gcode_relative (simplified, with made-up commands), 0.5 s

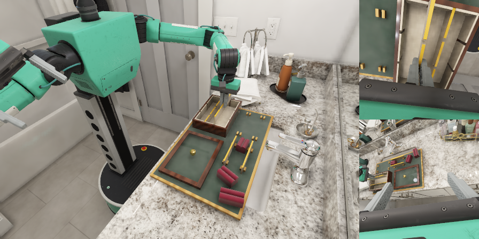R 403 -437 404, 71 27 -65, 9 -95 -31, 110. L 607 117 97, 0 -1 -100, -100 0 0, 4. Base. Camera 822 -574 599, -43 65 -63, 86 50 -7

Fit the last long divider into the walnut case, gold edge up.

T2 G91 G1 X0.4 Y-0.6 Z-8.0 A0.0 B0.0 C0.0 S0.0
